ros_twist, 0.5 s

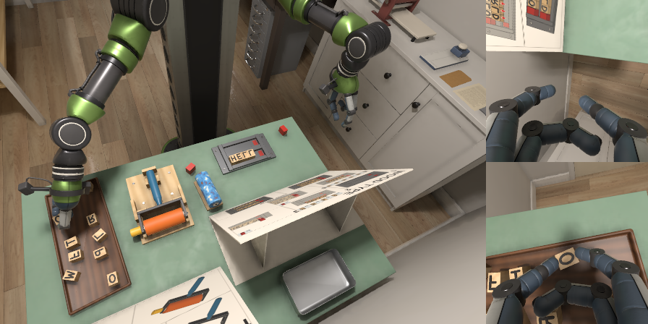R 362 -530 29, 12 -47 -88, -99 -1 -13, 0, tips 0 -19 146, 12 18 147, -12 -22 98. L 390 282 147, 48 7 -88, -88 2 -48, 8, tips 0 24 146, 12 -23 147, -12 21 97. Base. Camera 726 -272 719, -44 30 -85, 40 91 12

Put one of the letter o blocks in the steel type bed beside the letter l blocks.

right_twist: {linear: {x: -0.004, y: 0.087, z: 0.086}, angular: {x: 0.10, y: 0.21, z: 0.39}}
right_gripper: {position: 0.000}
right_thumb: {thumb_x: 0.000, thumb_y: 0.000, thumb_z: 0.000}
right_index: {index_x: 0.000, index_y: 0.000, index_z: 0.000}
right_middle: {middle_x: 0.000, middle_y: 0.000, middle_z: 0.000}
left_twist: {linear: {x: 0.000, y: 0.000, z: 0.000}, angular: {x: 0.00, y: 0.00, z: 0.00}}
left_gripper: {position: 0.007}
left_thumb: {thumb_x: 0.000, thumb_y: 0.000, thumb_z: 0.000}
left_index: {index_x: 0.000, index_y: 0.000, index_z: 0.000}
left_middle: {middle_x: 0.000, middle_y: 0.000, middle_z: 0.000}
cmd_vel: {linear: {x: 0.000, y: 0.000}, angular: {z: 0.000}}
